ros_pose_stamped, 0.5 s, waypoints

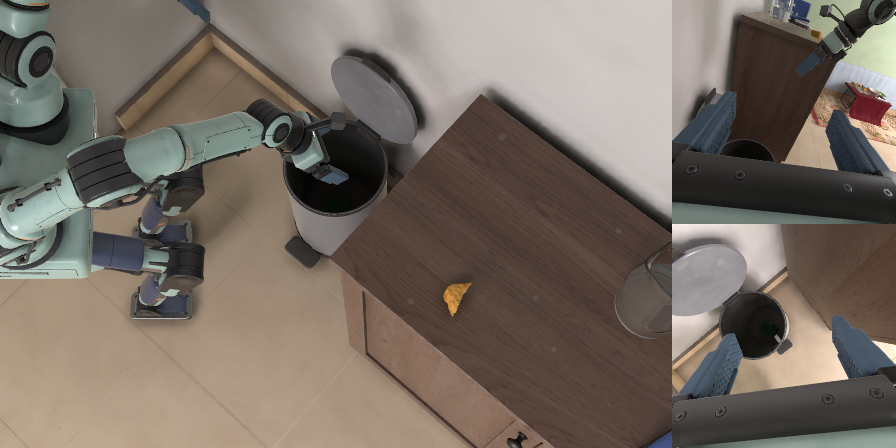R 476 -20 738, 43 12 -89, 28 -96 1, 94. L 288 307 780, 67 -73 -7, -72 -68 14, 94. Camera 513 -704 2263, -2 34 -94, 100 -6 -4
right_pose: {position: {x: 0.4763, y: -0.0200, z: 0.7381}, orientation: {x: -0.963, y: -0.140, z: -0.229, w: 0.028}}
right_gripper: {position: 0.0940}
left_pose: {position: {x: 0.2881, y: 0.3070, z: 0.7795}, orientation: {x: 0.689, y: -0.246, z: 0.603, w: 0.318}}
left_gripper: {position: 0.0940}

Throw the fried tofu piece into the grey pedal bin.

right_pose: {position: {x: 0.5184, y: -0.1124, z: 0.8469}, orientation: {x: -0.957, y: -0.070, z: -0.280, w: 0.014}}
left_pose: {position: {x: 0.2881, y: 0.3070, z: 0.7796}, orientation: {x: 0.689, y: -0.246, z: 0.603, w: 0.318}}
